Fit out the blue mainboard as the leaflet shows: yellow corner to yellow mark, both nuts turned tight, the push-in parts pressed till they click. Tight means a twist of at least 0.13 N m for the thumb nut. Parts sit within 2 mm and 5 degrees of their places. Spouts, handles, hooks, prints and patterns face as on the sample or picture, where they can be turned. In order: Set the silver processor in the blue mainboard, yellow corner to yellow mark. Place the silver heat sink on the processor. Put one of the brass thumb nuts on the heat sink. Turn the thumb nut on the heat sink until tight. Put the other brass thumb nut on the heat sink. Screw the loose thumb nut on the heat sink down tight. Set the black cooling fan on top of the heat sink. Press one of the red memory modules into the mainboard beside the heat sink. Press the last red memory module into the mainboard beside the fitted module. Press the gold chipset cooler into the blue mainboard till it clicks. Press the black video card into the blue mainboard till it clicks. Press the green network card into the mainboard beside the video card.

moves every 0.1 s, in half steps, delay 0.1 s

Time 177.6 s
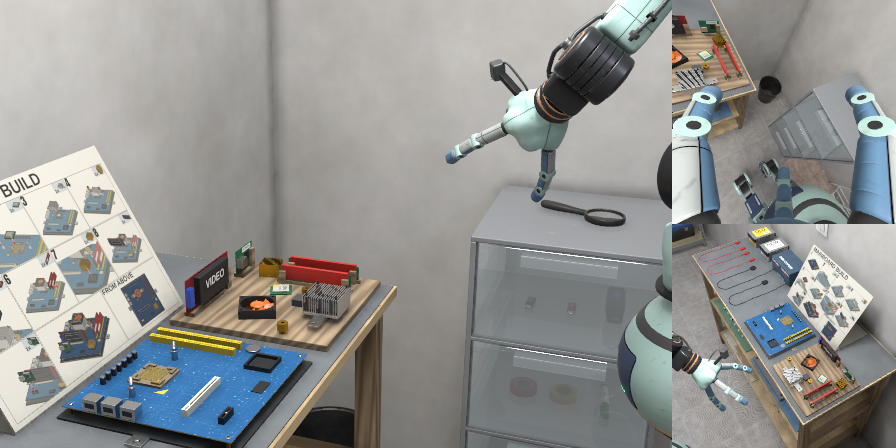C518 R563575569472563573594502534142t500418647i571541647m429541647e641485560

hold
B504502500
B513508500
B525516500
B536524500
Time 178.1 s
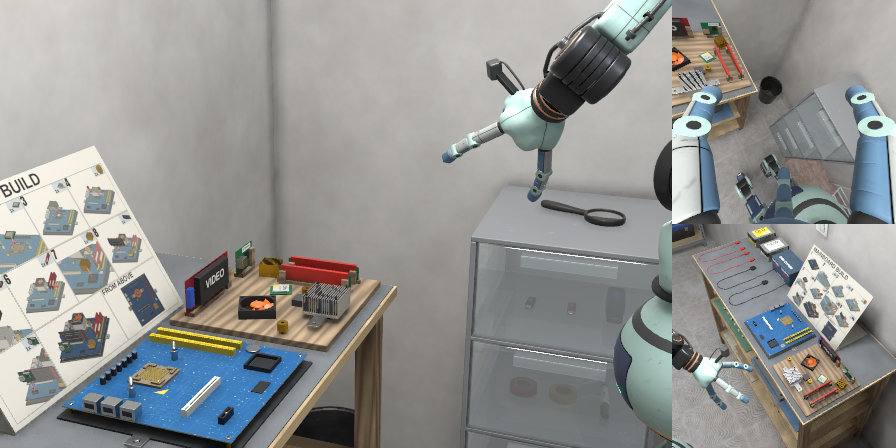C518 R560575568472563572594502534142t500418647i571541647m429541647e638485559

B544529501
B548531501
B549531500
B546529500
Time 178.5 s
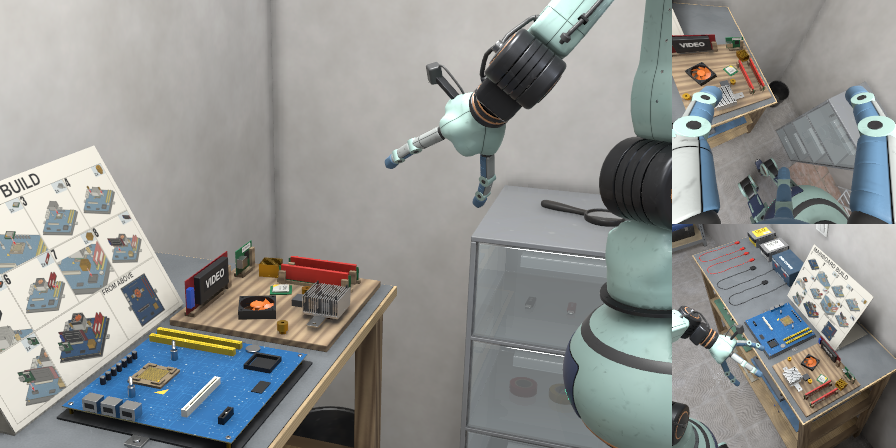C518 R537575561472563573594502534142t500418647i571541647m429541647e618485553

B538525501
B528518501
B517511500
hold
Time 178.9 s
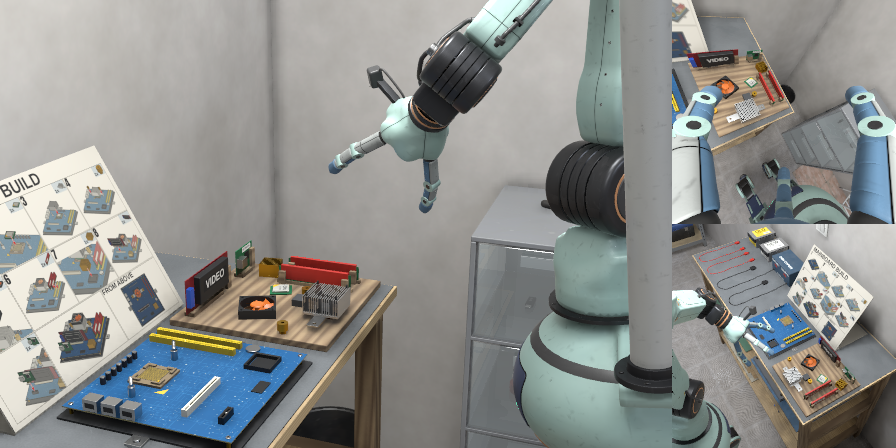C518 R518575556472563573594502534142t500418647i571541647m429541647e598485548

hold
hold
hold
hold
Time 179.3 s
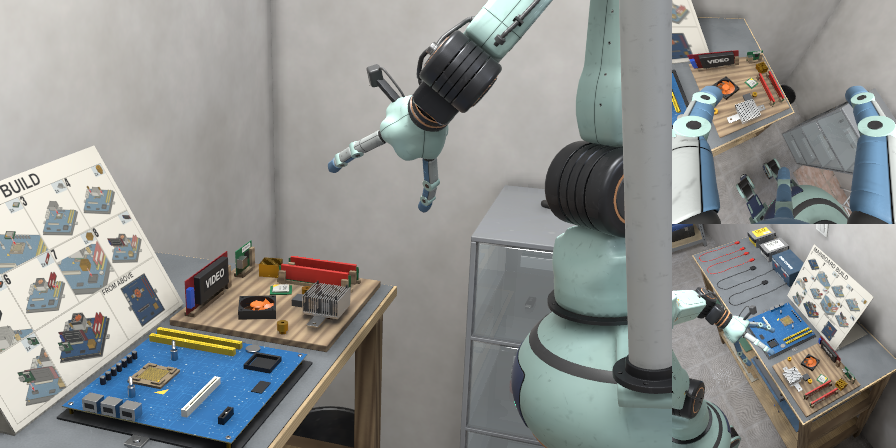C518 R519575556472563572594502534142t500418647i571541647m429541647e597485547

hold
hold
R499506502492516509500t500503500i497498500m503498500
R496510502485532519500t500512500i490494500m510494500
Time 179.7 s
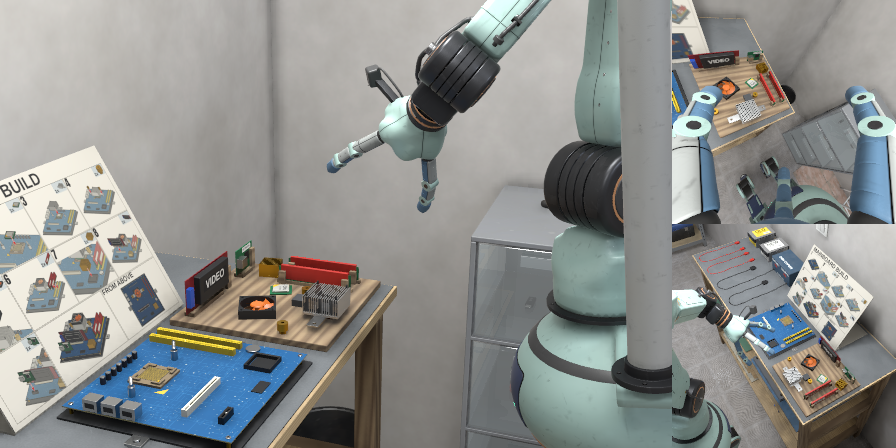C518 R519575556473563572594503533142t500418647i571541647m429541647e597485547

R493512502481538523500i490494500m510494500
R493512502481540523500t500510499i491495499m509495499
R494514501484540523500t500507499i491495499m509495499
R493514499484540523500t500505500i490495500m510495500
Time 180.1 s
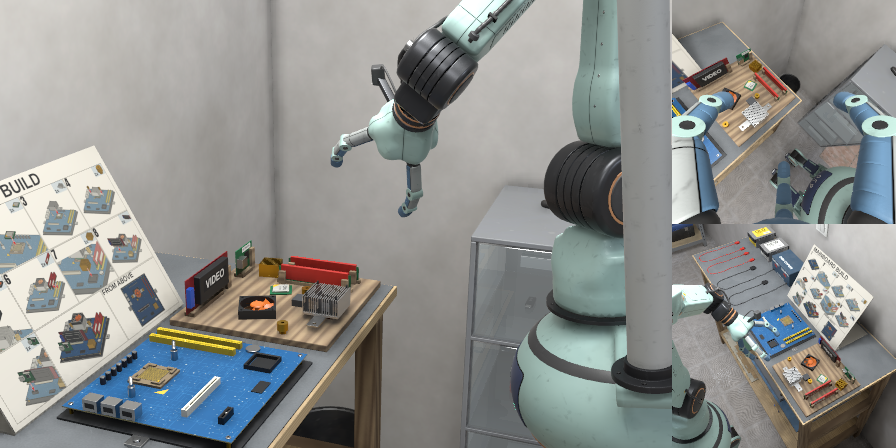C518 R518578556482569570597522503120t500432646i559534647m441534647e593485544

R492512501484540523500t500505500i489494500m511494500
R492512504487540523500t500506500i489494500m511494500
R492514504487540523500t500508500i490494500m510494500
R490514502487540523500t500509500i490494500m510494500
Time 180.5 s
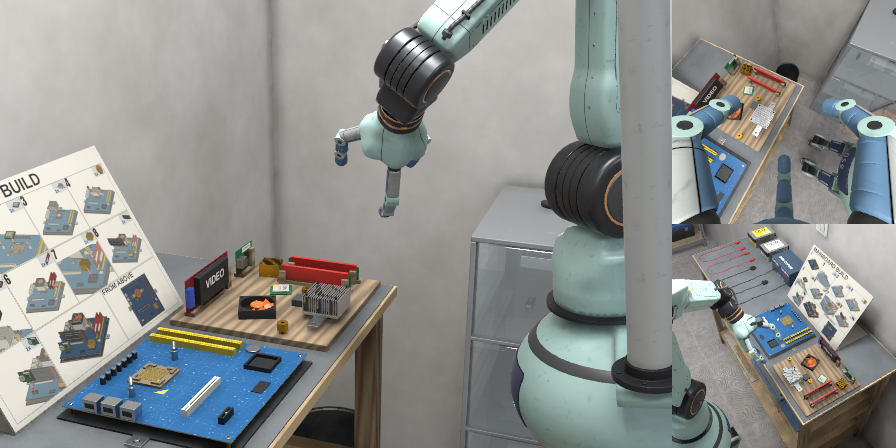C518 R517581557490573568590536475098t500438646i547528647m453528647e588484541

R492512501488542521500t500509500i490494500m510494500
R490512502488542521500t500509500i490494500m510494500
R490514502491542521500t500508500i490494500m510494500
R487512503491542521500t500512500i490494500m510494500
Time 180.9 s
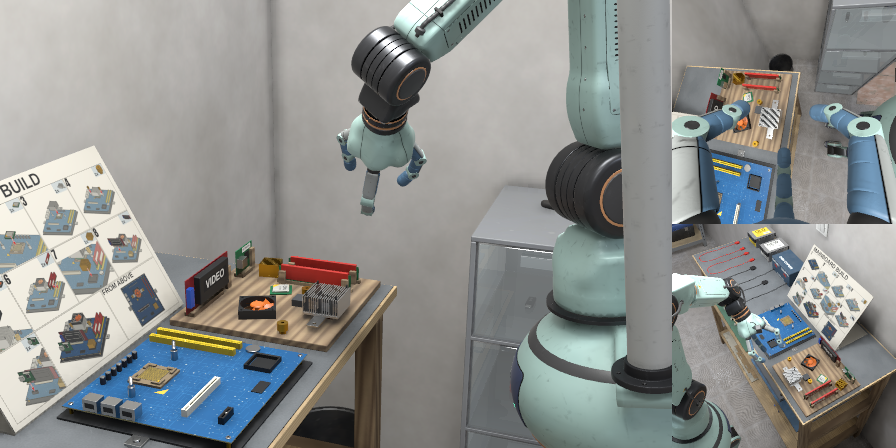C518 R514584557499578562568546443070t500450646i534520647m466520647e584485539

R487512503491542521500t500512500i491495500m509495500
R487512503492542522500t500512500i496497500m504497500
R489514504492542522500t500512500i497498500m503498500
R486514504491542521500t500503499i494497498m506497498
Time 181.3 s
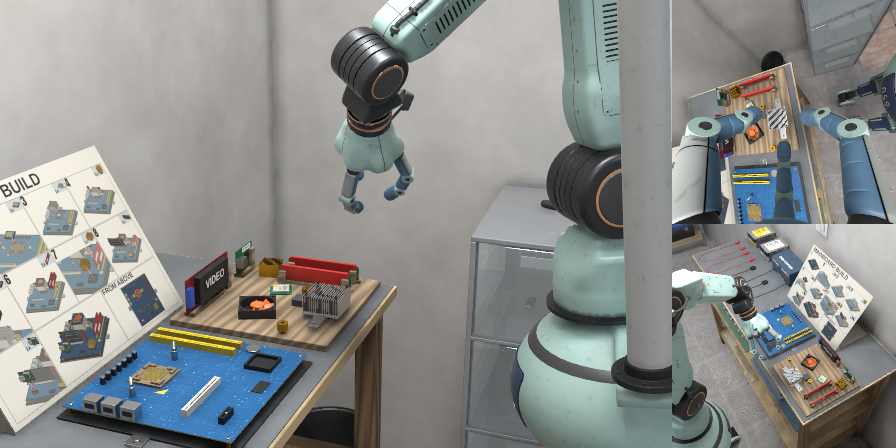C518 R512587557505582557538551423047t500465647i525515647m475515647e579485538

R486512504492544519500t500514495i479488491m521488491
R488512506495544519500t500504499i496498498m504498498
R485512506495544519500t500515496i486492493m514492493
R485514506495544519500t500497503i511507505m489507505
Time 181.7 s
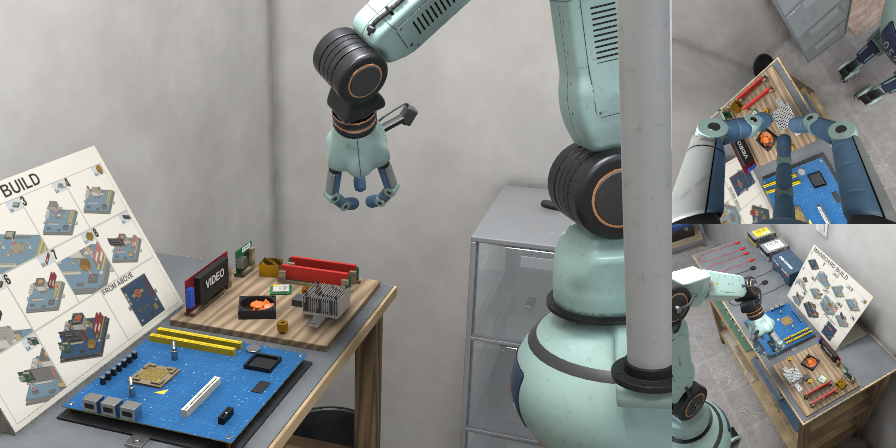C518 R509590558510586550503550414022t500475644i514508642m486508642e574486537

R485514506495544519500
R484512507495544519500i512507505m488507505
R484512507495544519500
R482512509496544517500
